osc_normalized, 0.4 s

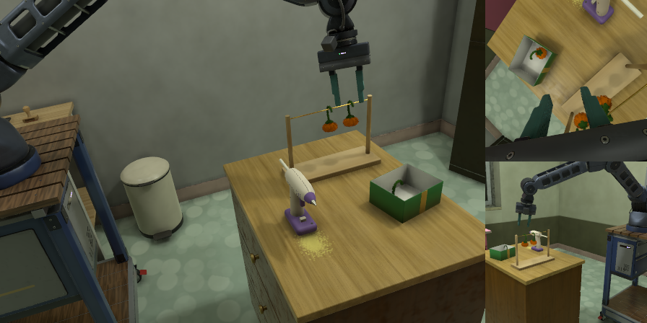R 1026 -370 948, -2 -28 -96, -84 53 -14, 42. Camera 598 -1128 1308, 17 85 -50, 95 -27 -13

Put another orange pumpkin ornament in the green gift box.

[-0.068, 0.441, 0.003, -0.195, 0.149, 0.376, 0.11]
